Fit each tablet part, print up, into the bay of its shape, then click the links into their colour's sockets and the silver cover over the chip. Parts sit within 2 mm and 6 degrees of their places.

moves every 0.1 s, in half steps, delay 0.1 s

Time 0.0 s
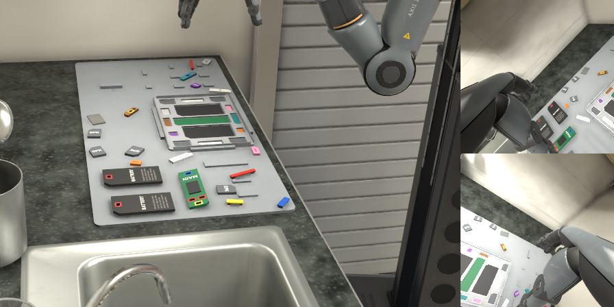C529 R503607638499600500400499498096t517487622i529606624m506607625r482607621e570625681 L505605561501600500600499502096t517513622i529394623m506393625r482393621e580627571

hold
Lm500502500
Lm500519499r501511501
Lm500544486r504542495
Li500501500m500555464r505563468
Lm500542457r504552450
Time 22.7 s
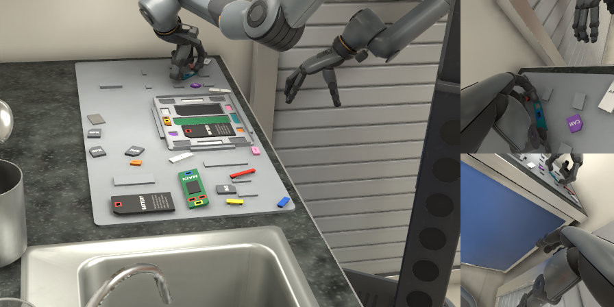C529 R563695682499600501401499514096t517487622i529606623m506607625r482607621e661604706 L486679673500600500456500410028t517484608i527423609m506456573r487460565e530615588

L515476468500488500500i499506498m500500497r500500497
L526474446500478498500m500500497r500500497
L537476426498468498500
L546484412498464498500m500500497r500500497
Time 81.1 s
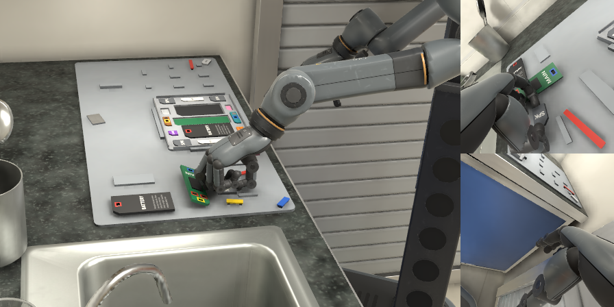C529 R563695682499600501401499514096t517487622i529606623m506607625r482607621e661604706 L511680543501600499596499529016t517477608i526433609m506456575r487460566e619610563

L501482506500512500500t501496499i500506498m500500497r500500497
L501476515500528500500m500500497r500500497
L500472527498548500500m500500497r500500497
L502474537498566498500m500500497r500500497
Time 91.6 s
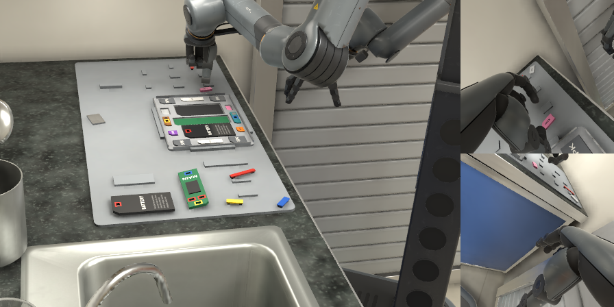C529 R563694682499600501401499514096t517487622i529606623m506607625r482607621e661604706 L497673654502600500506500400024t517482608i526426609m506456574r487460566e546618557

L502498502502580500500e425466523
L502504502502580500500
L502508500500578500500
L502510500498572500500
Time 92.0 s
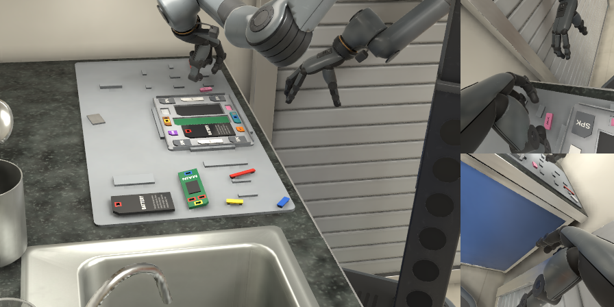C529 R563694682499600501401499514096t517487622i529606623m506607625r482607621e661604706 L498673654500600500442500418024t517482608i526426609m506456574r487460566e527609563

L502510500500564500500
L502510500500548500500
L502510500498530500500
L500506500498514500500
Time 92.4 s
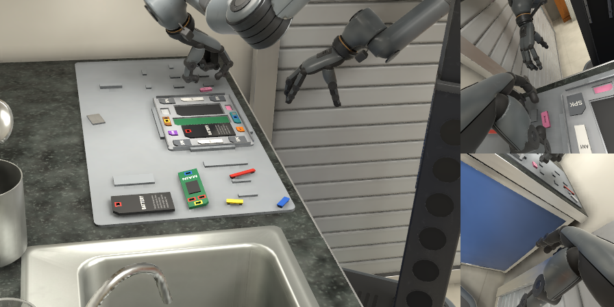C529 R563695682499600501401499514096t517487622i529606623m506607625r482607621e661604706 L498675654500600500417500445024t517482608i526426609m506456574r487460566e520606572

L500502500
hold
hold
L500516500t500495500i499505500
L500530500
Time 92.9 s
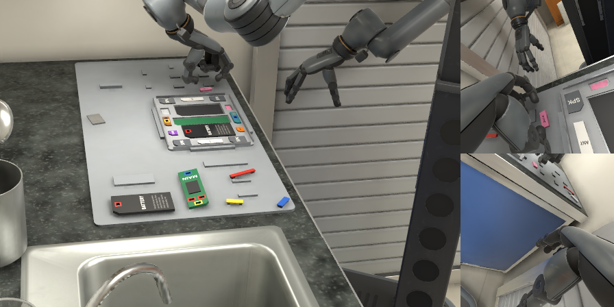C529 R563694682499600501401499514096t517487622i529606623m506607625r482607621e661604706 L498676655501600500416500446024t517482608i526426609m506456574r487460566e520607573

L500526500i499505500
L500512502t500498500i499505500
L500504500i499505500
Lt500498500i500505500
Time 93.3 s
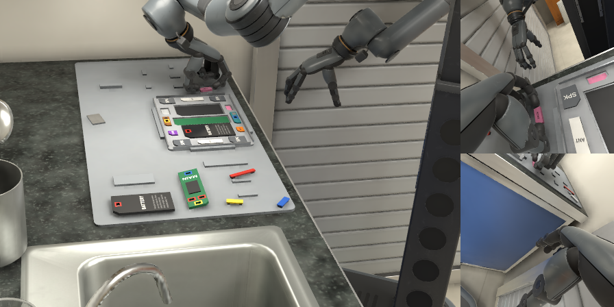C529 R563694682499600501401499514096t517487622i529606623m506607625r482607621e661604706 L498681655501600499416500446015t517476608i526433609m506456574r487460566e521607575

L500500500t500497500i500505500
Lt500496500i500505500
Lt500500499i500501499
Lt500498499i500503498m500500499r500500499
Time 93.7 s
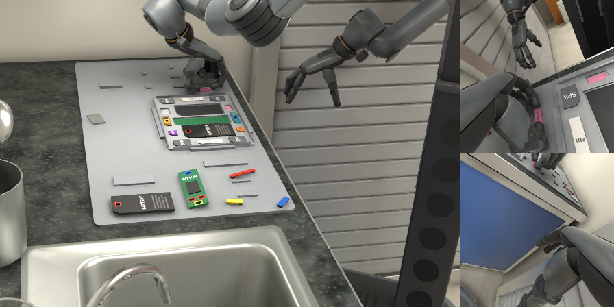C529 R563694682499600501401499514096t517487622i529606623m506607625r482607621e661604706 L498681655501600499416500446012t517475608i525437610m506456574r487460566e521607575

L500496500t501497498i500504497m500500497r500500497
L500490498t501495499i500505498
L504482493502488498500m500500497r500500497
L510476484502472498500t500496498m500500497r500500497
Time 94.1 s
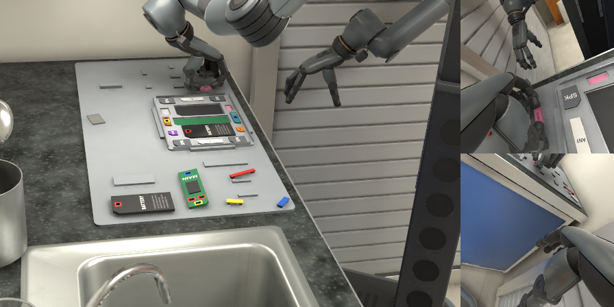C529 R563695682499600501401499514096t517487622i529606623m506607625r482607621e661604706 L498679654501600500416500445012t518474608i525436609m506456572r487460564e521607572

L517472471503452497500m500500497
L521474460503436495500m500500497r500500497
L525484452503424495500
L528494449504418493500m500500497r500499497
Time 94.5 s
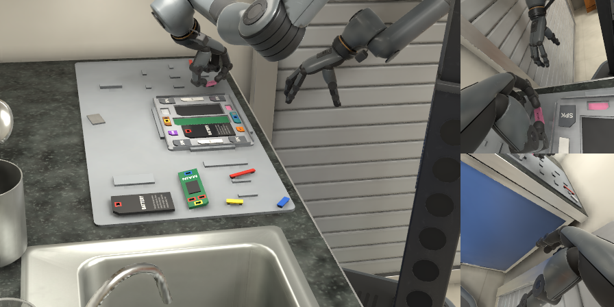C529 R563695682499600501401499514096t517487622i529606623m506607625r482607621e661604706 L502674648503600502444503417011t517474608i525436610m506456568r487460560e533609553

L530500449504416491500
L530502449502416490500e620510436
L527510453500422490500m500499498r500499499e623514459
L523518458500432492500
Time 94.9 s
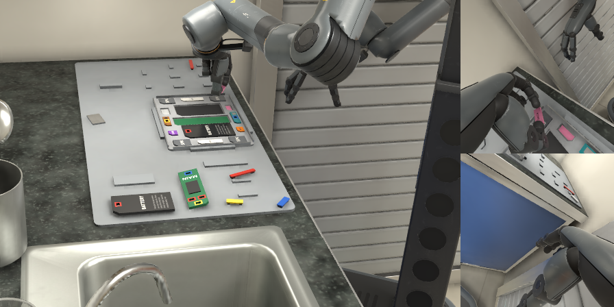C529 R563694682499600501401499514096t517487622i529606623m506607625r482607621e661604706 L508673637507600507504506400011t517474608i525436610m506456566r487459558e558611539

L517522471499450494500
L510520482499468496500
L504512491498484500500
hold
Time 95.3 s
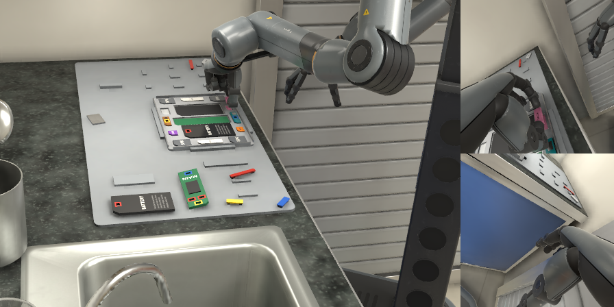C529 R563694682499600501401499514096t517487622i529606623m506607625r482607621e661604706 L511677631509599509537505407012t517474608i525436610m506455564r487458557e571613539

hold
L500508502
L501512504500500502500
L502510502
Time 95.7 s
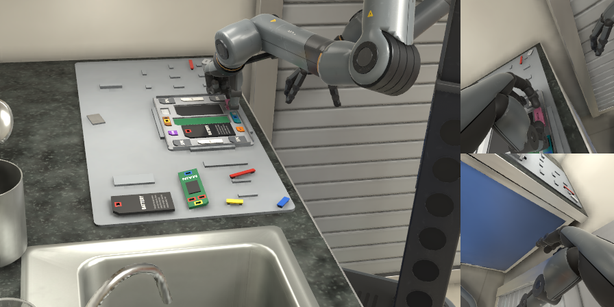C529 R563694682499600501401499514096t517487622i529606623m506607625r482607621e661604706 L511678631508599508538504407012t517474608i525436610m506455564r487458557e572614539

L500508500
L498504498
L497504495498500500500
L498504498490500506500
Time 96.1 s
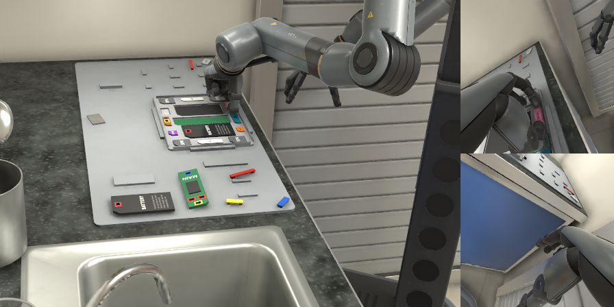C529 R563694682499600501401499514096t517487622i529606623m506607625r482607621e661604706 L511679631508599508538505407012t517474608i525436610m506455564r487458557e572614539

L502504500483500511500
L502502502488498508500
hold
hold
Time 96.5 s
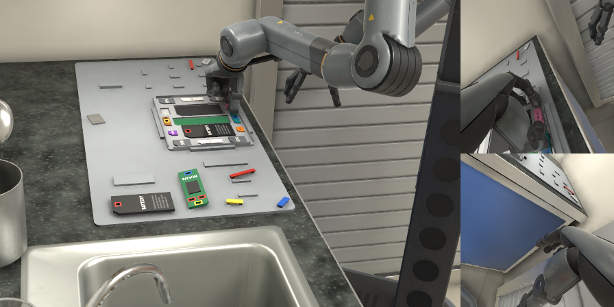C529 R563694682499600501401499514096t517487622i529606623m506607625r482607621e661604706 L511680631503600500538499408012t517474608i525436610m506455564r487458557e574616542

hold
Lt500498499i500503499
Lt499500500i500501500
L502502500t500501500i500499500
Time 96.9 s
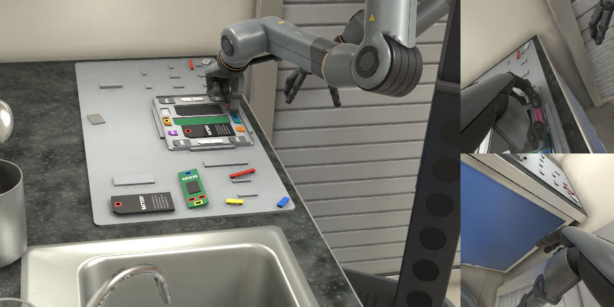C529 R563694682499600501401499514096t517487622i529606623m506607625r482607621e661604706 L511680631503600500538499408012t517474608i526436610m506455564r487458557e574616542

Lt500502500i500498500
L500496500t500503500i500497500
L499490504t500504500i500496500
L496480518502492498500t500502500i500496500m500501503r500501502
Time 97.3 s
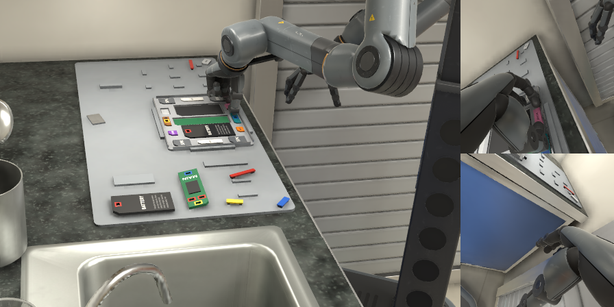C529 R563694682499600501401499514096t517487622i529606623m506607625r482607621e661604706 L511680631503600500538499408015t517476608i526434610m506455564r487458557e574616542

L492474537507484497500t501500500m500500506r500501505
L484472562511470496500m500500506r500501505
L479474586516458493500m500500506r500501506
L478480602518452492500m500501505r500501505
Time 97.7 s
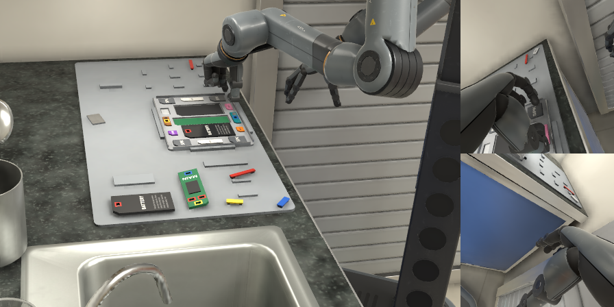C529 R563694682499600501401499514096t517487622i529606623m506607625r482607621e661604706 L509674641505600507554503416018t517477608i526431610m506455570r487459562e578622554

L476488609519448488500e524534616
L476492611519448486500m500500502r500500502e495522597
L474498611520448484500e470514580
L475502613520448482500e455510574
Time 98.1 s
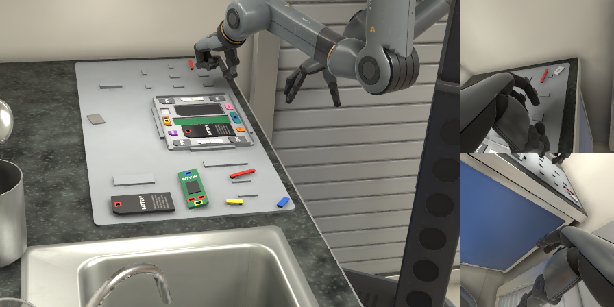C529 R563694682499600501401499514096t517487622i529606623m506607625r482607621e661604706 L504672666509597523582506443017t518477608i526430610m506456574r487460566e577628576

L476502611519448480500e447504574
L479508604517454479500e443496572
L482516590514460481500e445492564
L486520564509470486500e453492545
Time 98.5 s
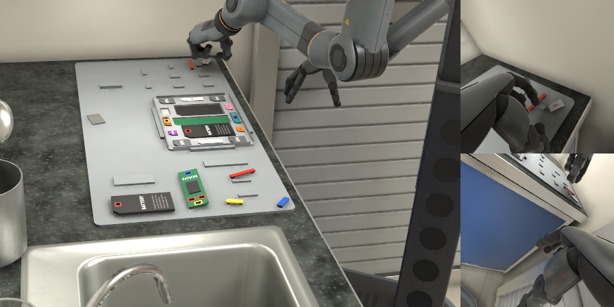C529 R563694682499600501401499514096t517487622i529606623m506607625r482607621e661604706 L499672687512592538596498473017t518477608i526430610m506456575r487460567e568628588

L489520541506482491500e465492527
L496512518505492495500e483494513
L499504504502496498500e495498503
hold
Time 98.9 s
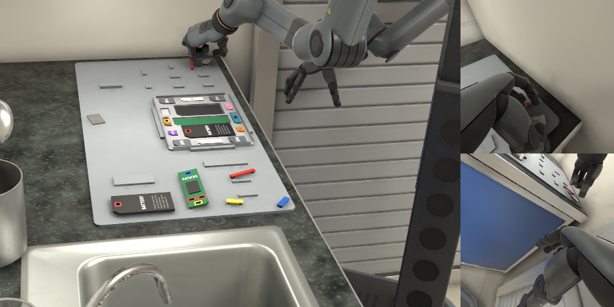C529 R563694682499600501401499514096t517487622i529606623m506607625r482607621e661604706 L497676697513588545599491488017t518477608i526430610m506456575r487460567e560626595

hold
hold
hold
hold
L498500498
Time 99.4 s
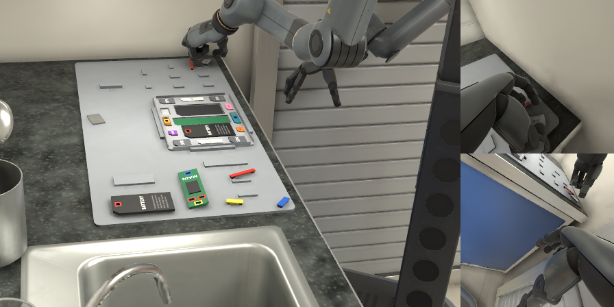C529 R563694682499600501401499514096t517487622i529606623m506607625r482607621e661604706 L497676697513589545599491488017t518477608i526430610m506456575r487460567e560626595

hold
hold
hold
L500514502t500495500i500506500e487498495
L502528502e475498491
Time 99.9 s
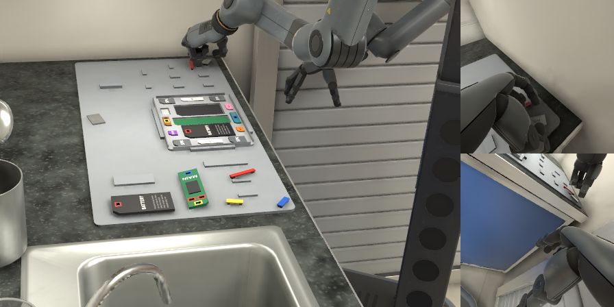C529 R563694682499600501401499514096t517487622i529606623m506607625r482607621e661604706 L497677697513588545599491488017t518477608i526431610m506456575r487460567e559626595

L500524500i500506500e477498491
L500514500i500506499e483498492
Li500506499
Lt500498500i500506500
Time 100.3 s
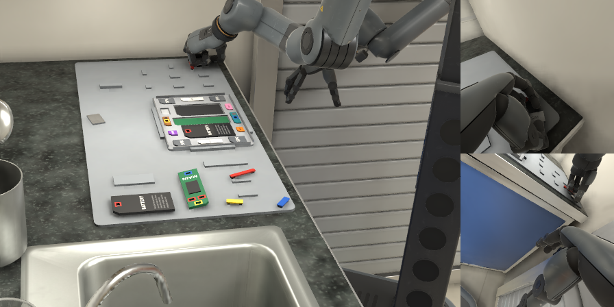C529 R563694682499600501401499514096t517487622i529606623m506607625r482607621e661604706 L497680697512589545599492488008t518472608i525439609m506456575r487460566e556626593

Lt500497500i500505500
Lt500496500i500505500
L498506498t500496500i500505500
Lt500496500i500505500
